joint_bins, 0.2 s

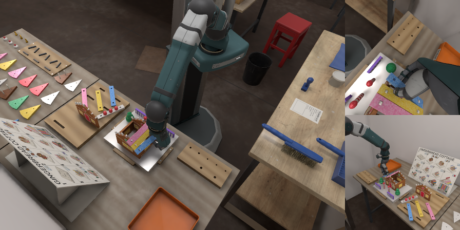R joints 58 47 82 53 -73, 317 -472 106, -60 -12 -79, 76 23 -61, 22, tips 15 27 124, 21 64 125, 4 65 125. Torso joints 632. Base. Camera 766 -730 941, -49 37 -79, 53 85 7

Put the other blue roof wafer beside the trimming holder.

128 128 128 128 128 42 128 128 128 128 126 128 128 126 128 128 128 128 128
